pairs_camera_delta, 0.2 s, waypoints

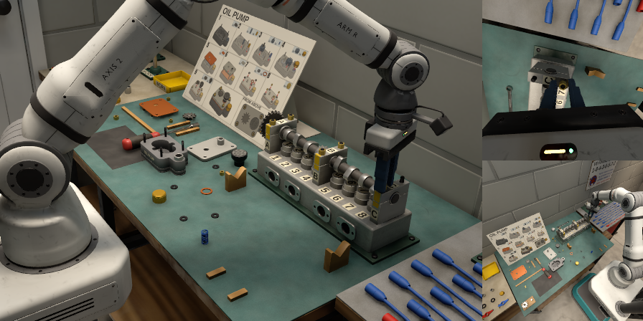R 262 39 1087, -2 87 48, -62 37 -69, 20. Base. Camera 709, 1 -88 -48

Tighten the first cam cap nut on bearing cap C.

position x=-1 y=-1 z=+0 rotation rx=+0.2 ry=-3.0 rz=-1.7 grip=-14 | base forward=+0 left=+0 turn_left=+0.0
